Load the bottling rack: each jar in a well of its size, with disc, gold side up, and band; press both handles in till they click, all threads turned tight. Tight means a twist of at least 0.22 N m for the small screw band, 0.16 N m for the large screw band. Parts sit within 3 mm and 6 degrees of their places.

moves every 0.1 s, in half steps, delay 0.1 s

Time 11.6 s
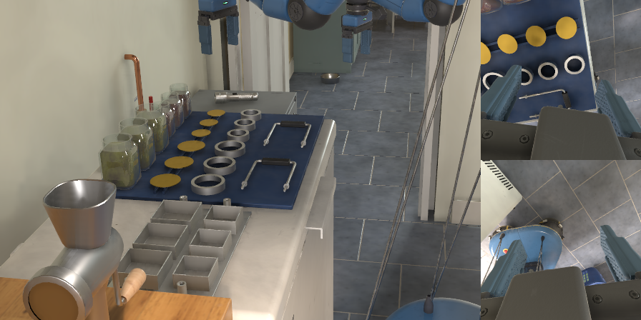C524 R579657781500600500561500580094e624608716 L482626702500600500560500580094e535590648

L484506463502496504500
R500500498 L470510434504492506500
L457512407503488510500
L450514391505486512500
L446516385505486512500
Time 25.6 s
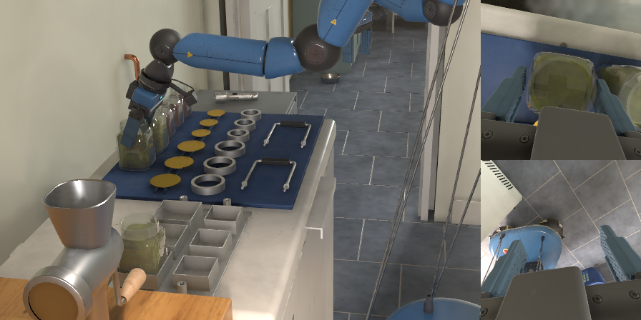C524 R578658781500600500561500580094e624608716 L433657633459591509522500598083e536603612

hold
hold
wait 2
L500488500
L502474498
L501454490
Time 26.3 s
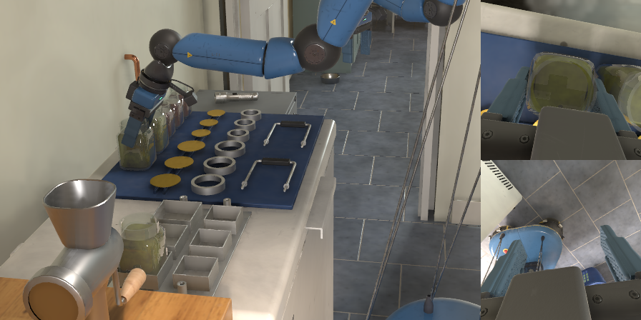C524 R578658781500600500561500580094e624608716 L434656633459591509522500598074e536603612

L507446474
L517454443
L525474413
L526488399
L526494397
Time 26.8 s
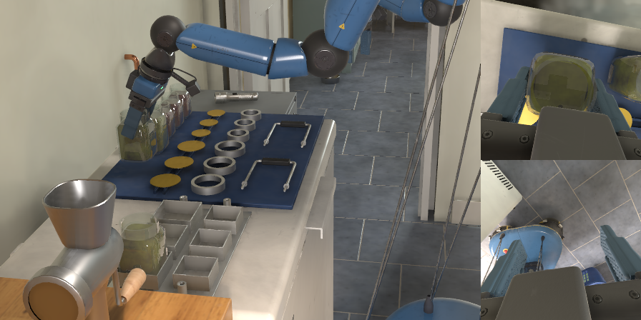C524 R578658781500600500561500580094e624608716 L437647618459591509522500598074e540605608

L526494401
L528494401
L530494401
L530492401
L530492399
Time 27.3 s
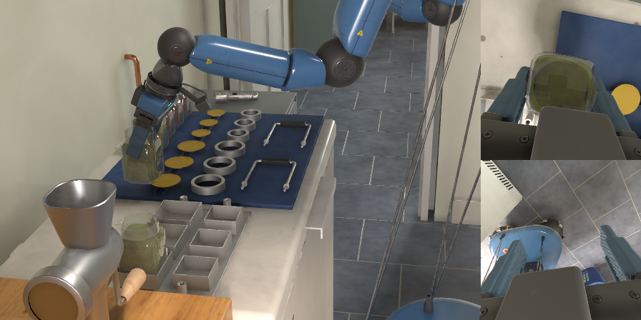C524 R578658781500600500561500580094e624608716 L444647590459591509522500598074e546608599

L528494399
L528494401
L528494401500498500500
L528494401
L530496401
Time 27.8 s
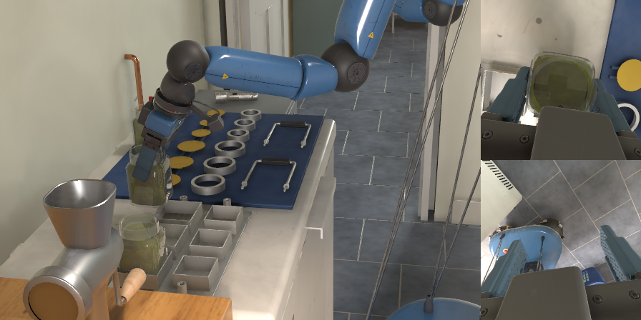C524 R578658781500600500561500580094e624608716 L452647562459591509522499598074e547608591

L527500409
L524502421
L517502443
L512502469
L505498488
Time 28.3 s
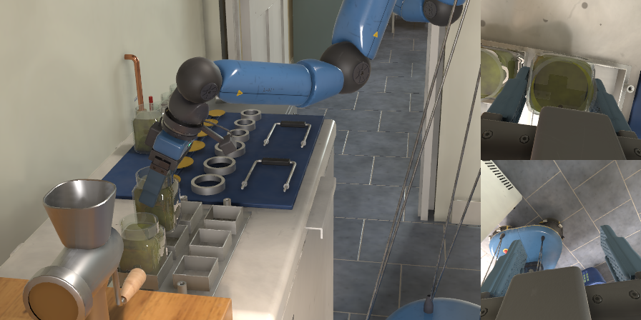C524 R578657781500600500561500580094e624608716 L458648541459591509521500598074e546605582

L502494498
hold
hold
hold
hold
L502494500
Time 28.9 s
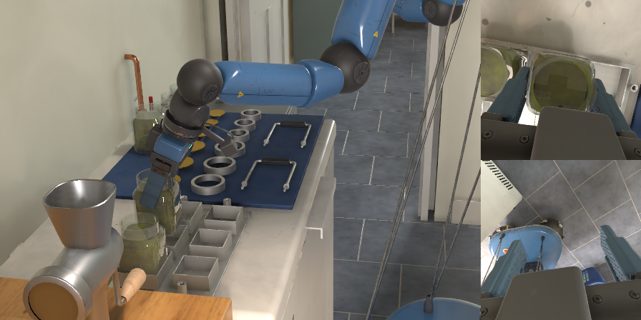C524 R578658781500600500561500580094e624608716 L458649540459591509521500598074e546605581

hold
hold
L504504500
L504516500
L504524500
L502526500
